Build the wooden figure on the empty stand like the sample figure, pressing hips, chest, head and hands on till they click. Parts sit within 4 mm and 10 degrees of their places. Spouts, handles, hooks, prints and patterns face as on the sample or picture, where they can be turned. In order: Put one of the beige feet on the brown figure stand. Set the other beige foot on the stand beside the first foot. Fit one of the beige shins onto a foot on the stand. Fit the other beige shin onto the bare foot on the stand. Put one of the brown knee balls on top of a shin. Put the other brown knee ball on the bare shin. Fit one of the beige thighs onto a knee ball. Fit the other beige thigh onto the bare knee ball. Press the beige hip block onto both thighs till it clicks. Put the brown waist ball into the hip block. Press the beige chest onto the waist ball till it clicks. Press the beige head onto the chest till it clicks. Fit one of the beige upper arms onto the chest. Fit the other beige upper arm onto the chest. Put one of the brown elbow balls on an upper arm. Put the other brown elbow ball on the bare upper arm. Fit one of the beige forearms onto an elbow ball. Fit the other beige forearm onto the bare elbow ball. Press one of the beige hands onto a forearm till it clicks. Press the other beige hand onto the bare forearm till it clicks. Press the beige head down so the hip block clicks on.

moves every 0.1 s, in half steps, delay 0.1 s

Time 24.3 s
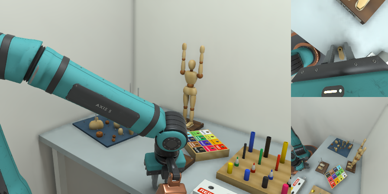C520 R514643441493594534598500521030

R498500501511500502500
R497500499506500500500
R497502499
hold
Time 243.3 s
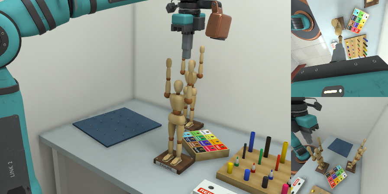C520 R530551473500600500566500575000

R479550513
R491560505
R496560501
R497552499
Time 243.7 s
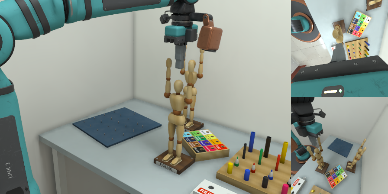C520 R528560475500600500566500575000

R499542498
R499528498
R500520500
R497512499
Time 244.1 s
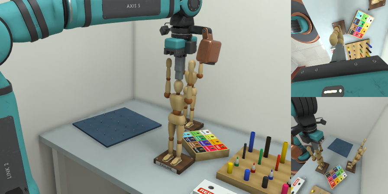C520 R528568475500600500566500575000

R497512499
R497514499
R500516500
hold
hold
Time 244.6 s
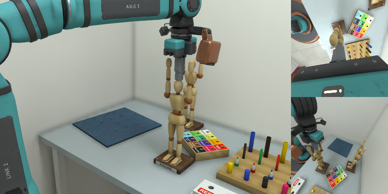C520 R528568475500600500566499575000

hold
R497504499500500500540
R497492499500500500540
R497468497500500500540
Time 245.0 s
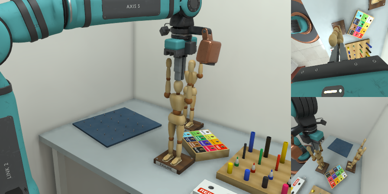C520 R528568475500600500566500575017

R497440497500500500540
R497422497500500500525
R497418499
R495420497
